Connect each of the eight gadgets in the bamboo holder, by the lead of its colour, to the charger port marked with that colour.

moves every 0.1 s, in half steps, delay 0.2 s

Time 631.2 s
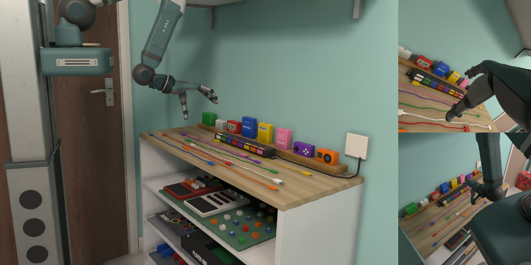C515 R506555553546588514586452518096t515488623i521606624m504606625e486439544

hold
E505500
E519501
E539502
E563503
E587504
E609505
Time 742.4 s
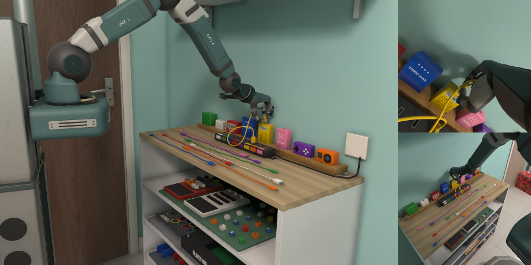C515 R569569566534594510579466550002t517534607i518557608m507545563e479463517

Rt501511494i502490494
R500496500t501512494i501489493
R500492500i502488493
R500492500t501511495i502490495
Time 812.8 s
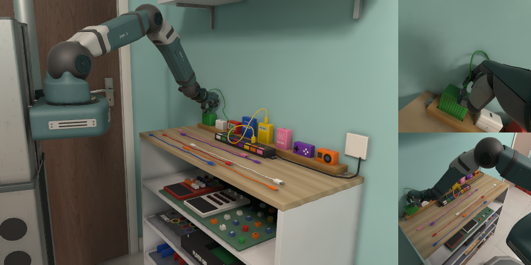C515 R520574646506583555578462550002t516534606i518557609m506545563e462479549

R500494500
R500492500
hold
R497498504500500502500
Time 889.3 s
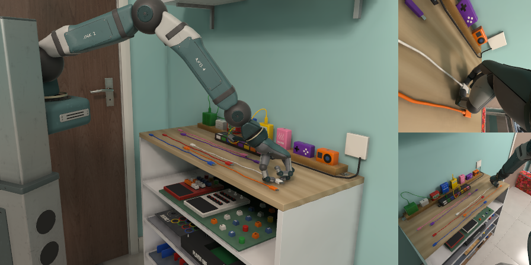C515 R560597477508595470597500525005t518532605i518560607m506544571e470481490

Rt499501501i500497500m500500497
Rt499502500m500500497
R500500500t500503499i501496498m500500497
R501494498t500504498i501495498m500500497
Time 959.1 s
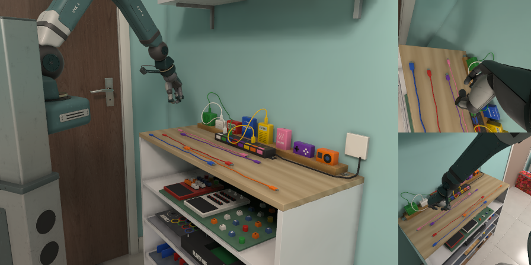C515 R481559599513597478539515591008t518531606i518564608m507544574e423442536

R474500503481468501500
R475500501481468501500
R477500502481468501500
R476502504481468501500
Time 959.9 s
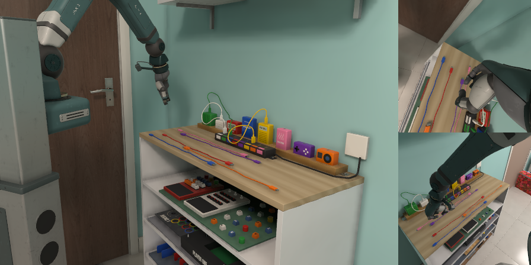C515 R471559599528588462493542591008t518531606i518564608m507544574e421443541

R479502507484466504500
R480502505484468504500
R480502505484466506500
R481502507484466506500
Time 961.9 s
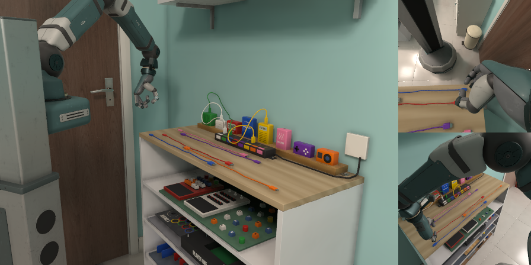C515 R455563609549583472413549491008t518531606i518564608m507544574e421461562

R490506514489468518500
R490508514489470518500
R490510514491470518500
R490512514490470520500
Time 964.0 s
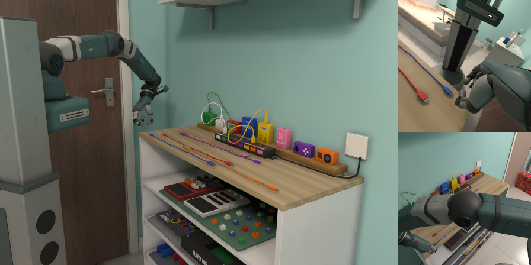C515 R447587619522595478430500429008t518531606i518564608m507544574e423499579

R531536478500508500500
R524532482500506500500t500499500
R513526491
R505518497
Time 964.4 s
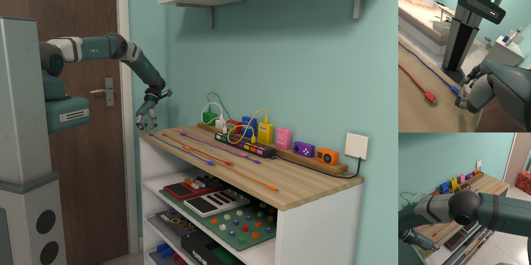C515 R452593615521595477427500432009t518530606i518565608m507544574e427503578

R500512500500500500500
R498512499
hold
hold
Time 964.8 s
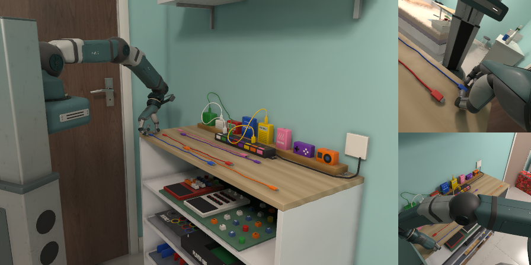C515 R453597614521595477426500433010t518529606i518565608m507544574e428506578

hold
Rt499505500i500495500
hold
Ri500495500
Rt500502500i501495500
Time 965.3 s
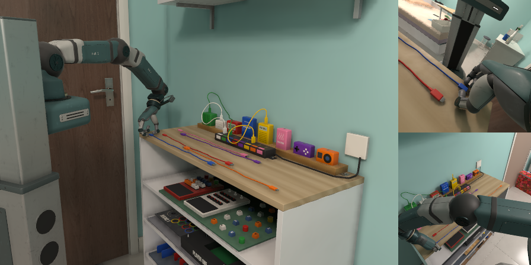C515 R453597614521595477426500432007t518531606i518563608m507544574e428506578

Ri500495500
Rt500498499i500499499
Rt500501499i500498498m500500498
Rt501505497i501496496m500500497
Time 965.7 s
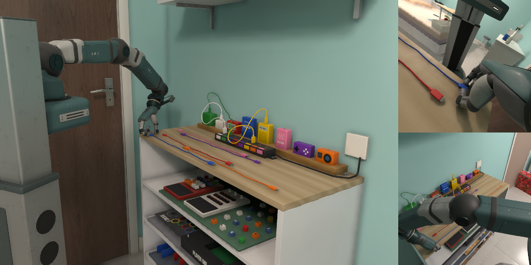C515 R453597614521595477426500432003t517533606i518558608m507544574e428505578

Rt501503499i501497499
Rm500500497
Rm500500497
Rm500500497
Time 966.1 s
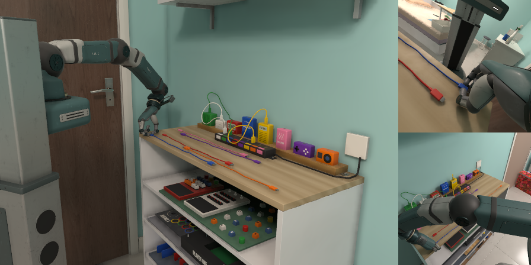C515 R453598614521595477426500432002t518534605i519558607m507544571e428506578

Ri500497499m500500497
R500496500
R500488500m500500497
R500484500
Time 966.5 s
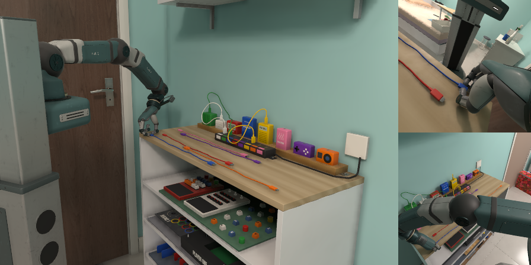C515 R453597614521595477426500432002t518534606i519558608m507544567e428505578

R500482500
R500486500
R500492500
hold
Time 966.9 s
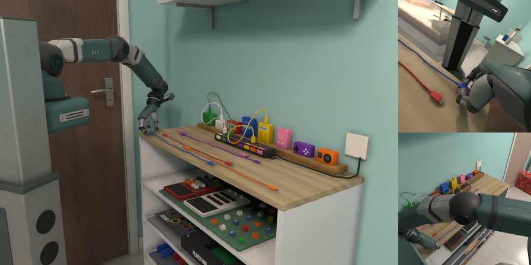C515 R453594614521595477426500432002t518534606i518558608m507544565e428503577

hold
R505466497503512488500
R510430494508522479500
R513418491509526475500t499502499
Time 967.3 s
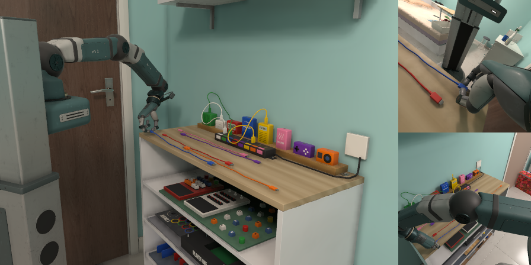C515 R453593614521595477426500433002t518534606i518558608m507544565e428499577

R516426488508528477500i501496498
R524438482508530479500t500503499i501495498m500501499
R528448473507530481500t500504498i501495497m500501498
R532460465507532483500t501505498i501494497
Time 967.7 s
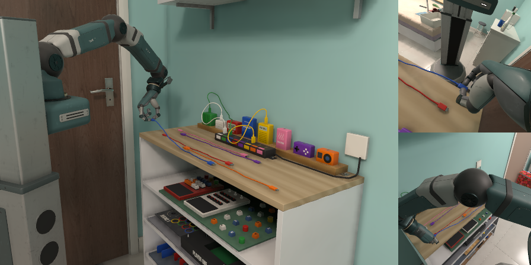C515 R457577612533592478416519450002t518534606i519558608m507544565e427479571

R535470462507532483500i501493496
R538476461506532485500
R540478459506534485500t500507497i501492496
R541480457506534485500
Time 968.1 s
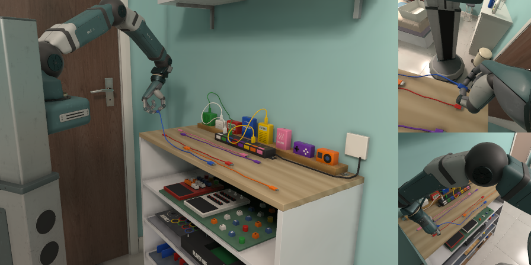C515 R464568605540588474410533472002t518534606i519558608m507545563e430468563

R539482457506534485500
R538482459506532487500
R538480459506534487500
R538482459506534487500t501506497i502493496
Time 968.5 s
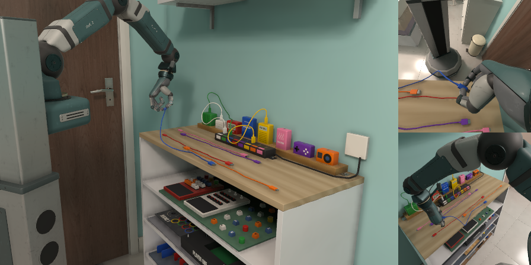C515 R474564595542585468410543497002t517534606i518557608m507545563e433461555

R538482459506534487500t501505498i501494497
R538482459506534487500t501503499i501496498
R537484458506534487500t500503499m500500501
R537486458506534487500
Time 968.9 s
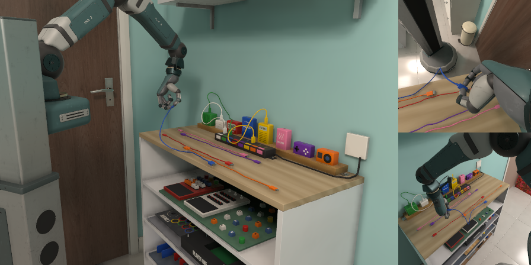C515 R482560586541582461417552521002t518534606i519557608m507545563e435456547

R537488458506534487500
R537490458506534487500
R537490458506534487500
R537492456505534489500m500499501
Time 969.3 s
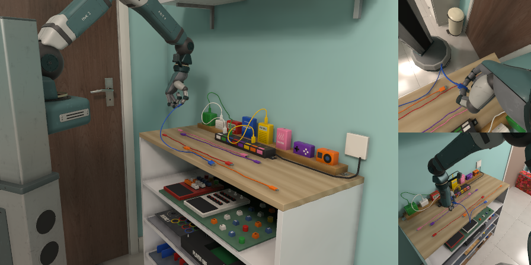C515 R490557576538581454431557544002t518534606i519557608m507545564e437452540

R537492456505534489500
R537494456506534487500
R535496456508534488500
R536498454508534488500
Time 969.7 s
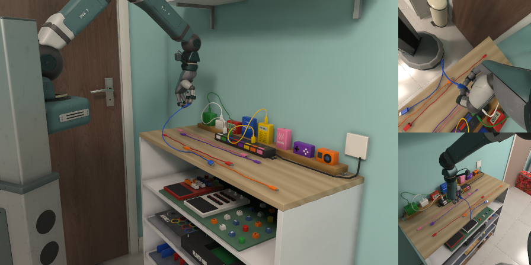C515 R498556567532580449449560562002t518534606i519557608m507544565e438449533

R536500454507534490500
R538498454507534490500
R538498454507534490500
R536498452507536490500
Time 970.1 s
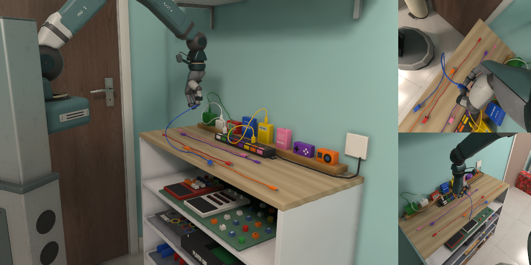C515 R506555557525580446473560575002t518534606i519557608m507544565e440447527

R536500452507534490500
R536500452508534488500
R538500453508534488500
R540500453508534488500
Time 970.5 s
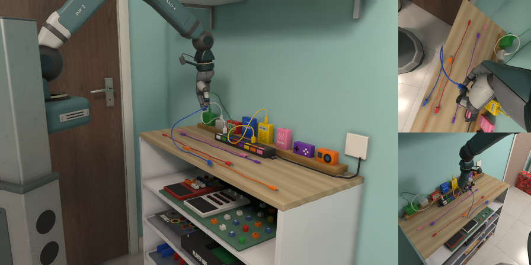C515 R513555547517582445498557582002t517534606i519557608m507544565e441447522

R541502456508534488500
R545504459510534488500
R546504461510532488500
R549506466510532488500
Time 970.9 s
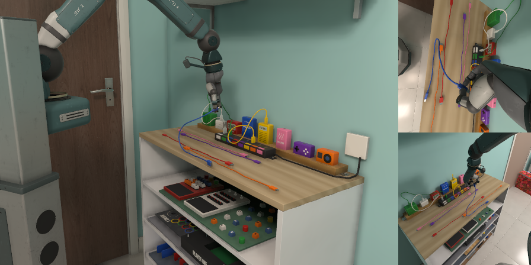C515 R522555537510584447524550583002t517534606i519557608m507544565e444447517

R554508469510532486500
R559512473513532485500
R564514478513532485500t501503499
R568518486513532485500t501504498i501495497
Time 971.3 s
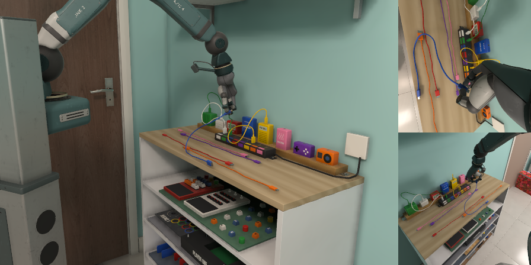C515 R533557530505587451548540578002t517534606i519557608m507544565e449451514

R572520493514530485500t501505498m500501499
R574524496515530483500t501506498i501494497m500501498
R571532497517528484500t501507497i501493496
R563542503517528482500
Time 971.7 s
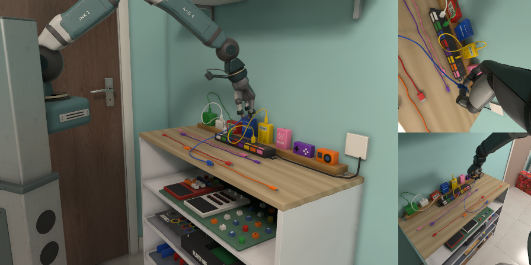C515 R548561528503592460569527567002t518534606i519557608m507545564e456459513

R556554509519526483500
R549564512519526483500
R542568514519524483500
R524544511513514489500
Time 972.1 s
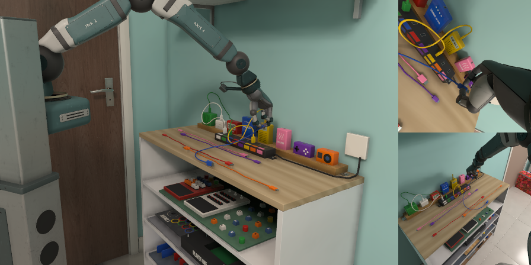C515 R561571529507596472584510553002t518534606i519557608m507545563e464470513

R507516506
R498502501501500498500t501506497
Rt500504498i500496498
Rt500503498
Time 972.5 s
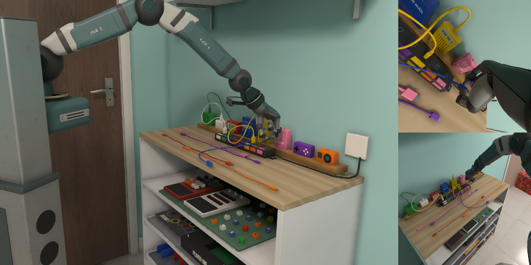C515 R566579531511597479589500546002t518534606i519557608m507545563e467474514

Rm500500501
Rm500499502
hold
hold
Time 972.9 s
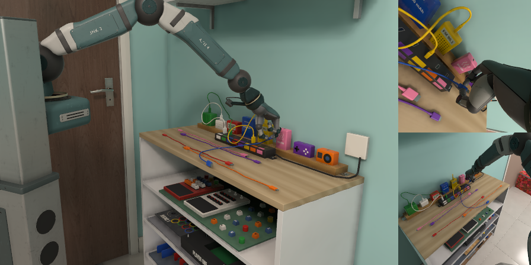C515 R566579531511597479589500546002t518534606i518557608m507545563e467474514

hold
hold
hold
hold
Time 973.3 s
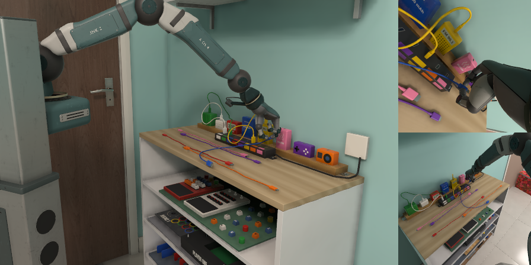C515 R566579531511597479589500546002t518534606i518557608m507544565e467474514

hold
hold
hold
hold
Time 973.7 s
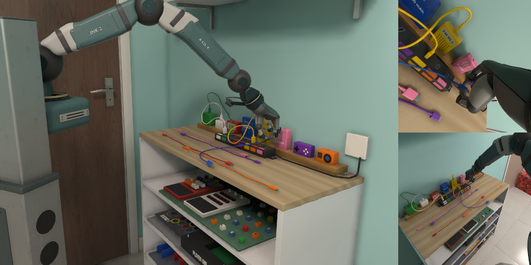C515 R566579531511597479589500546002t518534606i518557608m507544565e467474514

hold
hold
hold
hold
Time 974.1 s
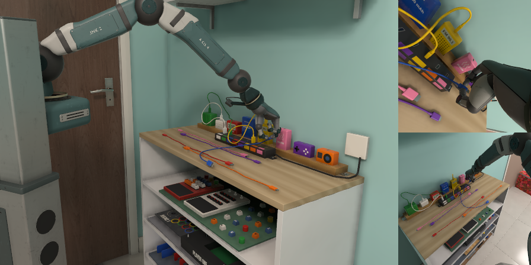C515 R566579531511597479589500546002t518534606i518557608m507544565e467474514

hold
hold
hold
hold
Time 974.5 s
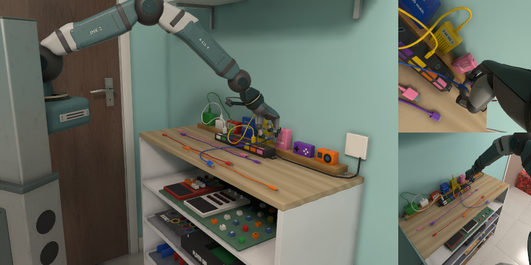C515 R566579531511597479589500546002t518534606i518557608m507544565e467474514

hold
hold
hold
hold
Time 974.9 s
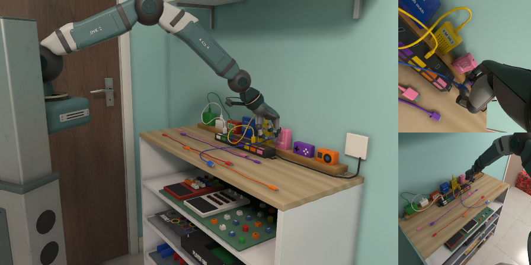C515 R566579531511597479589500546002t518534606i518557608m507544565e467474514

hold
hold
hold
hold
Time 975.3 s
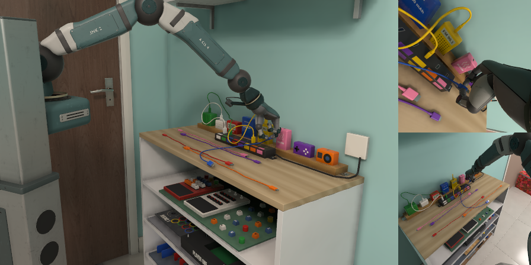C515 R566579531511597479589500546002t518534606i518557608m507544565e467474514

hold
hold
hold
hold
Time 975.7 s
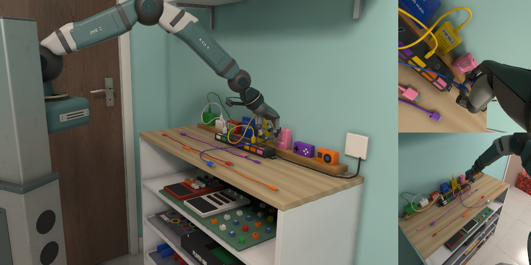C515 R566579531511597479589500546002t518534606i518557608m507544565e467474514

hold
hold
hold
hold
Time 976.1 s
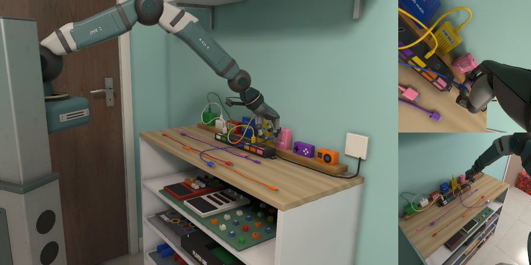C515 R566579531511597479589500546002t518534606i518557608m507544565e467474514

hold
hold
hold
hold
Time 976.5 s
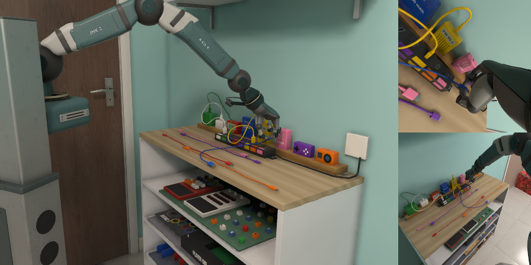C515 R566579531511597479589500546002t518534606i518557608m507544565e467474514

hold
hold
hold
hold
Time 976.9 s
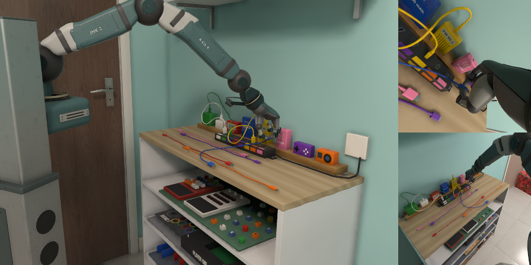C515 R566579531511597479589500546002t518534606i518557608m507544565e467474514

hold
hold
hold
R504520495
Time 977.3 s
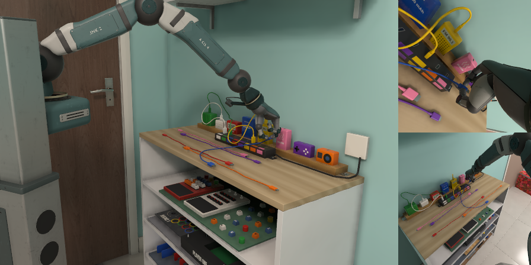C515 R566579531511597479589500546002t518534606i518557608m507544565e467474514

R505540491
R504544493
R501534496
R501524498
